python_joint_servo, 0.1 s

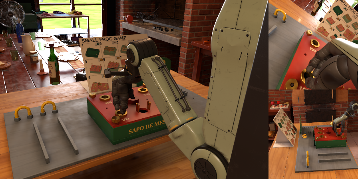R joints -21 -7 137 -10 -94 13, 456 125 125, 0 0 -100, 100 6 0, 12, tips 20 38 149, 31 69 150, 8 69 150, -13 48 80. Torso joints 791. Base. Camera -288 308 522, 88 -27 -39, -28 -96 3
arm.servo_j([-0.366, -0.130, 2.391, -0.179, -1.637, 0.232])
arm.gripper.move(0.012)
arm.move_thumb(0.020, 0.038, 0.149)
arm.move_index(0.031, 0.069, 0.150)
arm.move_middle(0.008, 0.069, 0.150)
arm.move_ring(-0.013, 0.048, 0.080)
torso.move(0.791)
base.move(0.000, 0.000, 0.000)

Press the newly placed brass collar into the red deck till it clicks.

arm.servo_j([-0.366, -0.133, 2.387, -0.179, -1.630, 0.233])
arm.gripper.move(0.002)
arm.move_thumb(0.020, 0.043, 0.149)
arm.move_index(0.031, 0.063, 0.150)
arm.move_middle(0.008, 0.063, 0.150)
